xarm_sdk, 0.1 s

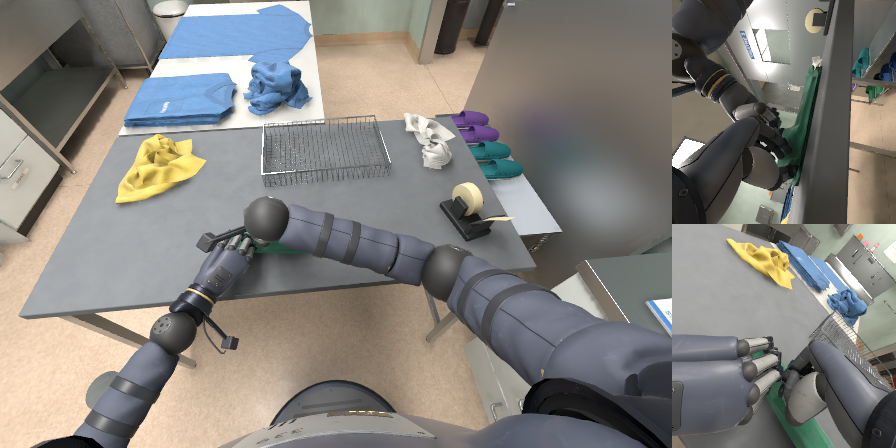R 496 125 879, 0 0 -100, 94 35 0, 0, tips 21 44 80, 18 48 125, 6 44 74, -10 40 66, -22 39 60. L 484 174 869, 87 -1 -49, -31 77 -56, 14, tips 15 -32 124, 21 -62 126, 4 -61 125, -12 -62 122, -27 -64 109. Base. Head -6 54. Camera 123 -7 1437, 58 -6 -81, -10 -99 0
right.set_servo_cartesian([495.8, 124.8, 879.5, 179.8, 0.0, 110.4])
right.set_gripper_position(0)
right.move_thumb(21.3, 44.4, 80.1)
right.move_index(17.6, 47.8, 124.6)
right.move_middle(5.9, 43.7, 74.1)
right.move_ring(-10.3, 40.1, 65.8)
right.move_little(-22.3, 38.9, 59.6)
left.set_servo_cartesian([483.7, 174.5, 869.3, -130.7, 41.8, -120.5])
left.set_gripper_position(124)
left.move_thumb(15.3, -32.4, 124.3)
left.move_index(20.9, -61.8, 125.5)
left.move_middle(4.4, -61.1, 125.3)
left.move_ring(-12.4, -62.0, 121.7)
left.move_little(-27.4, -63.6, 109.1)
base.move(0.0, 0.0, 0.0)
head.move(-5.8, 54.3)

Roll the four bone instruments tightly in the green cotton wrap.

right.set_servo_cartesian([495.7, 124.5, 879.5, 179.8, 0.0, 110.4])
right.move_thumb(21.3, 43.8, 81.0)
right.move_index(17.3, 48.1, 124.3)
right.move_middle(5.7, 43.4, 73.8)
right.move_ring(-10.4, 39.9, 66.2)
right.move_little(-22.2, 38.9, 59.5)
left.set_servo_cartesian([468.2, 182.1, 872.7, -132.9, 40.5, -121.9])
left.set_gripper_position(129)
left.move_thumb(15.3, -32.5, 124.1)
left.move_index(20.9, -61.8, 125.7)
left.move_middle(4.3, -61.0, 125.4)
left.move_ring(-12.4, -62.1, 121.7)
left.move_little(-27.1, -63.6, 109.0)
head.move(-6.0, 54.3)
